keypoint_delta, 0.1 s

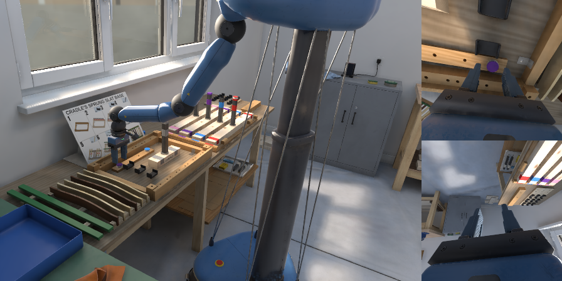R 503 428 1868, 9 81 57, -99 0 15, 44. L -383 745 1367, -1 100 -1, -47 -1 -88, 48. Base. Camera 790, 3 41 91, 100 -7 0

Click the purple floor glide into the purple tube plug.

L500504500 B500500500
